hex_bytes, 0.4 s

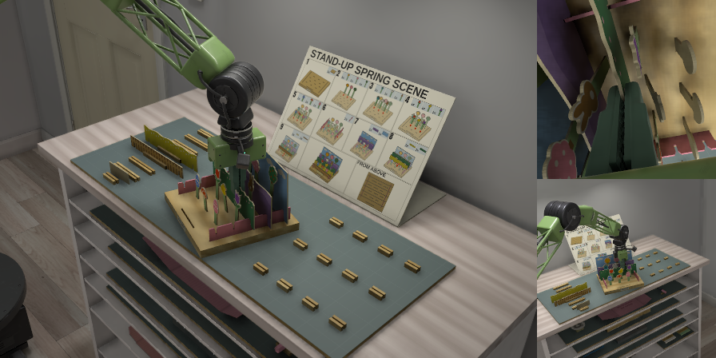R -57 729 1095, 0 100 0, -90 0 -44, 2. Base. Camera 806, 1 53 85, 100 -1 0

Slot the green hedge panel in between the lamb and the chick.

80180087B800800800FFF800800800
